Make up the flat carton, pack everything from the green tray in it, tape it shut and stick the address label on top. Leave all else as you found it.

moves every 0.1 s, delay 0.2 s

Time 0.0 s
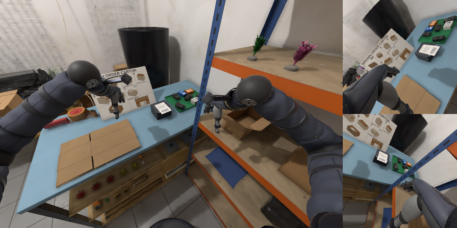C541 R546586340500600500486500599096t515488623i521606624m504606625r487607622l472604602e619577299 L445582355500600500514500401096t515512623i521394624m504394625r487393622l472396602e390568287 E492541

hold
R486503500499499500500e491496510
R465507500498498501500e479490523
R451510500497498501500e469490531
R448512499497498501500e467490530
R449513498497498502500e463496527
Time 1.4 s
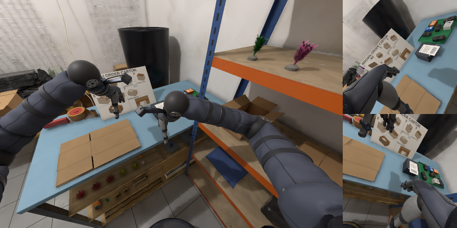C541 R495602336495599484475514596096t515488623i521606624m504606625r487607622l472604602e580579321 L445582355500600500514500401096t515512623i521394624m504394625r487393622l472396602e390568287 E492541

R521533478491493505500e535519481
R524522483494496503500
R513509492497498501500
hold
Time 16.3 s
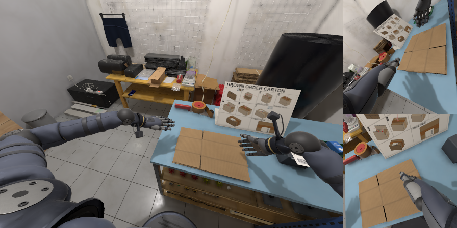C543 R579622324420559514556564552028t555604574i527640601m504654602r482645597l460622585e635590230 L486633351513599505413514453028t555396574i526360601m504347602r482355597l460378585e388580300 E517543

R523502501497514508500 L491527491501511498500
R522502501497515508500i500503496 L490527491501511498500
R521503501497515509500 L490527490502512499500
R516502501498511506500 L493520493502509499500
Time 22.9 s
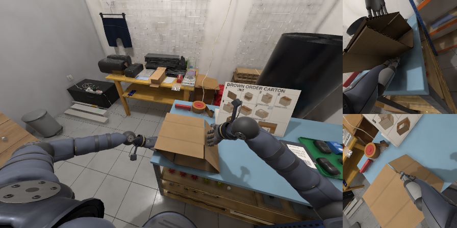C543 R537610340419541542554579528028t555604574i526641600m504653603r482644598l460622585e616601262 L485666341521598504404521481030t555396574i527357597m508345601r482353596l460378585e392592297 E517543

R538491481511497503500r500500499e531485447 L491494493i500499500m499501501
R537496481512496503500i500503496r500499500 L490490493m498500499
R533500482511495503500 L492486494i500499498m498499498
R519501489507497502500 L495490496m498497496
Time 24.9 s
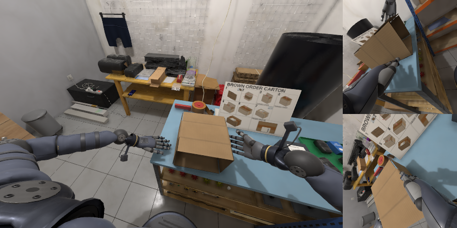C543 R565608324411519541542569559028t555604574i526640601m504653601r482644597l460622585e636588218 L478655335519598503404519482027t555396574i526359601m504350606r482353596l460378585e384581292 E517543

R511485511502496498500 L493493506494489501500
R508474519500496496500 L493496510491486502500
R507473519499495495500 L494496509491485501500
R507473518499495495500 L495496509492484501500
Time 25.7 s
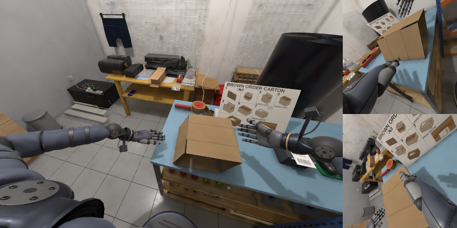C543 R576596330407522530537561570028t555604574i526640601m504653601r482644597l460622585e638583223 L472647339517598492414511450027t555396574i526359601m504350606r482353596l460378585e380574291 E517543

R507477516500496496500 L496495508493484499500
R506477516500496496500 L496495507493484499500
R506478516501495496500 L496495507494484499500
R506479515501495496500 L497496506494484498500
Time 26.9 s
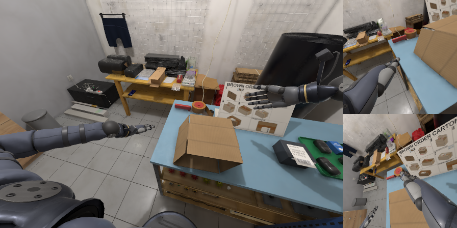C543 R584570348408537512531553579028t555604574i526640601m504653601r482644597l460622585e633577253 L469641347538591485469497405027t555396574i526359601m504350606r482353596l460378585e379572288 E517543

R502499501504497500500 L507494498499485490500
R501505498504497501500 L508495497499486489500e499500498
R500509494505498501500 L510495496499488488500
R499515490506499502500 L513495494500490486500
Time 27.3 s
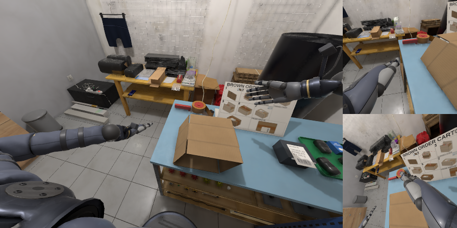C543 R585567350408538508527548584028t555604574i526641601m504653601r482644597l460622585e632577255 L472637347553585494496496400027t555396574i526359600m504350606r482353596l460378585e378573287 E517543

R498521486507499504500 L515495491501491485500
R496526482508500504500e506517468 L516495490501493484500
R495531480508500505500e505517463 L518496490501495483500
R494535477507501506500 L519496489500498482500
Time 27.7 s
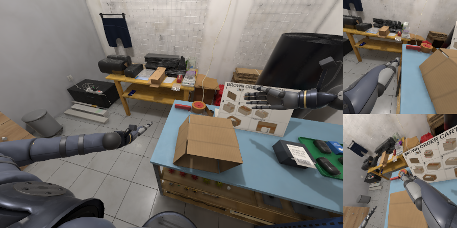C543 R585574346406534509523541588028t555604574i526641601m504653601r482644597l460622585e633583247 L478635345569572504511495401027t555396574i526359600m504350606r482353596l460378585e378575285 E517543

R493538475507502506500 L520497488500500482500
R492540474508502506500 L520498487500502482500
R491541473509502506500 L520498487500503482500
R491542472508503506500 L520498487500504483500e511539474
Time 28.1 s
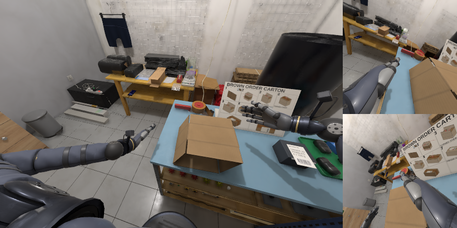C543 R582589337404525514522532592028t555604574i526641601m504653601r482644597l460622585e634591230 L487632340585551507513492401027t555396574i526359600m504350606r482353596l460378585e379584281 E517543

R491543471507503506500 L520499487499505484500e514540472
R491544471507503506500 L519499488499506485500e517536475
R491544472508504506500 L520499488499508485500
R491544472507504506500 L520499488499508485500
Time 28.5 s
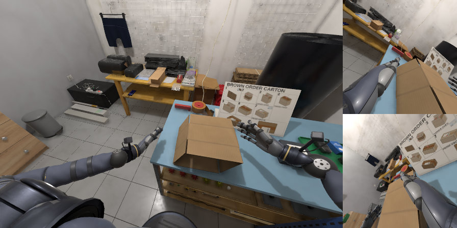C543 R578604326403516520523523594028t555604574i526641601m504653601r482644597l460622585e630600212 L495631335595530502506490401027t555396574i526359600m504350606r482353596l460378585e384600271 E517543

R490545471506504506500m498499502 L520499488498509486500
R492532479505503505500 L515500491498507490500
R496514491
L500500500500500499500
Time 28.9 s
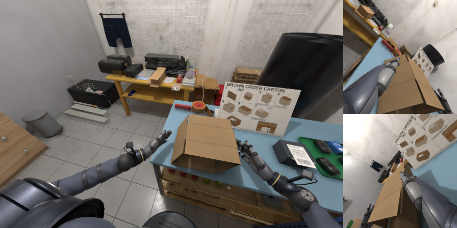C543 R574625312404503528529514595028t555604574i526641601m504653601r482644597l460622585e612616196 L506629328599505488489488401027t555396574i526359600m504350606r482353596l460378585e391612265 E517543

hold
hold
R499500498500499500500 L499500496
R498500495501498500500 L497500491500498500500
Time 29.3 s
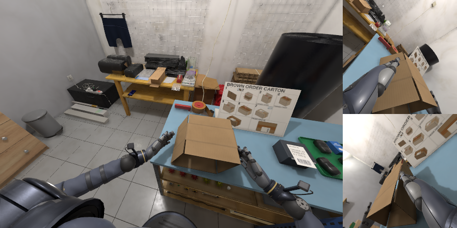C543 R573629310404500529529512595028t555604574i526641600m504653602r482644597l460622585e608619194 L507629327599501486486488402027t555396574i526359600m504350606r482353596l460378585e393614264 E517543

R495500496 L499501490
R492501499500499500500 L506501493
R488503502 L512502497
R484505505 L517505497
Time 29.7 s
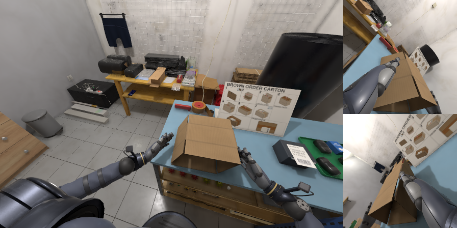C543 R573629309404500528528512595028t555604574i526641600m504653602r482644597l460622585e607619193 L506629325599501488488488401027t555396574i526359600m504350606r482353596l460378585e393614260 E517543

R480505505 L520506496
R479505505i501503496 L520505495
R482504503 L517504494r500502502l500501501
R485503501i498498502 L514503494m498500500r498503503l499501501
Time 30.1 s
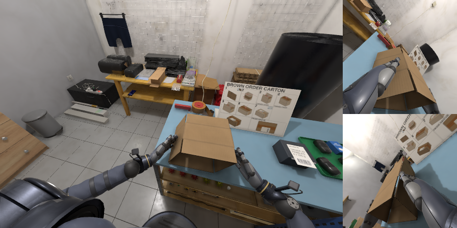C543 R566631310404500528528512595029t555604574i527643598m504653602r482644597l460622585e605621194 L513631323599501488488488401028t555396574i526359600m505348604r483353595l460377585e398619261 E517543

R488491501497497501500i497498503e515492505 L511490495496503499500m496502502
R491471501495496502500t499500501i496497503e536476508 L510470497493505499500i501499498m495503503l498503504
R495457502493495502500t500500501i496497504e548463512 L510456500492506499500i501499498m496503503r498505506l499501502
R496454501491495503500i497496504m501495506r500501500e550454518 L509453500491506500500i503499498m498504504r499505506
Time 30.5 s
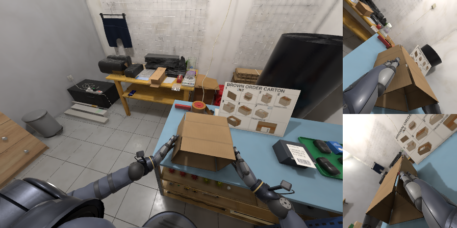C543 R562630312405501532531512594034t555604574i529648591m504657597r482644597l460622585e606621195 L517630323600503493493488401031t555396574i525358598m506343597r483351592l460376584e400621260 E517543

R498458503490495504500i497495505m502495507r501501500e548449522 L511457501489506501500i503499498m498504504r500505506l501500500
R501465505488495505500t501500499i498495504m502494508r501499502e540448525 L515464503487507501500i504500498m498505504r501506507
R506471508485496505500r501497504e529453524 L519470506485507502500r501506507
R509475509484497506500t500500499i498496503m503492510e519462519 L522474509483507503500i504502501m499505504
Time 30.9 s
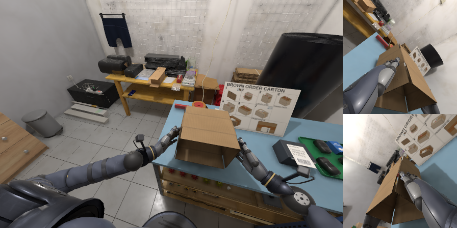C543 R564611313405502532532525592034t555604575i527647592m502659595r481647595l460622585e628599200 L519612325600505492493475403032t555396574i524356597m504343597r481352594l460377586e394609280 E517543

R510477509484497507500i499497503m503491511r501496505 L523476509482507503500i503501500m499505504r501506508
R509477510483498507500i499496504m502490511r501496505 L523477509483507502500i503499498m499506506r502507508
R509477510483498507500i499496504m502490512 L523477509483507502500i502500499m499507508r502508510
R510477510484498507500t500500501i499496505m502488513r500496505 L523476509483507502500i501502502m499507509r502510511
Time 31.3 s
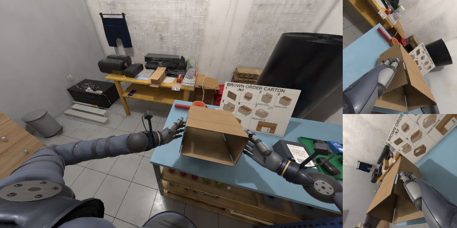C543 R569602316406503533531545584033t556604574i526646592m504658596r482647595l460622585e638578206 L525602329599508488493455411032t555396574i527355594m504342595r481352594l460378586e399598301 E517543

R510479511484498508500i500496505m501488513r500496504 L524477509483506502500i500503504m499508510
R510481511484498508500m501487514r500495505 L525480510482506502500i500503504r502509509
R510484512484499509500i500496504m501487513r499496504 L525483510482506501500i500503504m500508510r503510510
R510488513484499510500t501500500i500497504m501486514 L526487510482506501500m500508510
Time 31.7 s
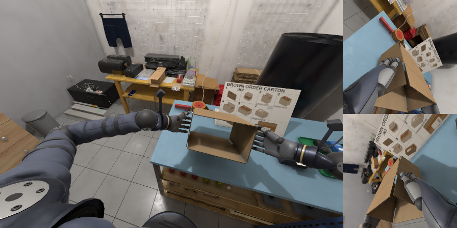C543 R577593320407505535529567568031t556604574i526643596m505657598r483647596l460622585e640572210 L533593335598511482494434425032t555396574i529355593m504343596r481353595l460378586e409589316 E517543

R510492514485498510500 L527492511482505502500i499503504m500508510
R511496515486498511500t501500500 L528495512482505501500i498503504m500509510
R511499515485499511500t499500500i500497504m501486514r499497503 L528498513482505501500i498503505m500509510r503509509
R511500515485499512500i499496505m500486514 L529499513482505501500m500509511
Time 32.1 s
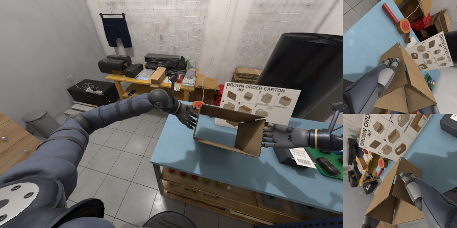C543 R587587326408508538525586545030t557603575i526642598m505655600r483645597l460622585e640575218 L542588342596515476500415448031t555396574i529356595m504344598r482355597l460378586e421583325 E517543

R511500516486499512500t499500500i499497504m500485514r498497503 L529499513482504501500i498504505m500509511r503509509
R511500517486499512500i500498502m500485515 L529499513482504501500
R511500516486500512500i500499501m501485515r499497503 L529500512482503500500i497504505m500512513
R510500516487500512500i500500501m501485515r499497503 L528501511482503500500
